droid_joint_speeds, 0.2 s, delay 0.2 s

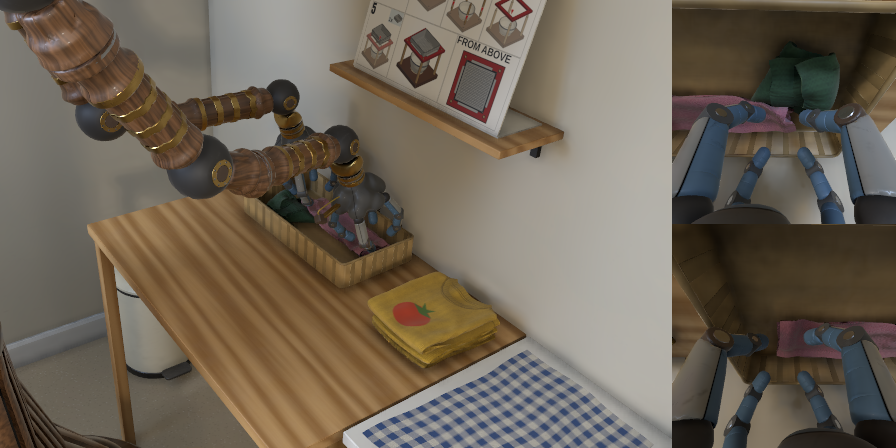R joints -17 31 -10 52 -2 -59 -27, 818 21 69, 40 6 -91, 53 80 29, 67, tips 0 -43 179, 51 0 179, 0 44 179, -44 0 178. L joints -10 20 14 72 -7 -71 -39, 781 257 82, 33 5 -94, -77 60 -24, 67, tips 0 43 179, 48 0 179, 0 -44 179, -44 0 179. Torso joints 595. Base. Camera -43 -1222 998, 45 73 -52, 87 -50 5

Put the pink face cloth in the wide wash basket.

[0.04, -0.44, -0.02, 1.01, -0.06, -0.53, -0.03, 0.66, 0.000, 0.000, 0.000, -0.006, -0.001, 0.000, 0.000, 0.000, 0.000, 0.000, 0.000, 0.000, -0.11, -0.47, -0.07, 0.89, 0.02, -0.24, 0.14, 0.66, 0.000, 0.000, 0.000, 0.000, 0.000, 0.000, 0.000, 0.000, 0.000, 0.000, 0.000, 0.000, 0.000, 0.000, 0.000, 0.00]
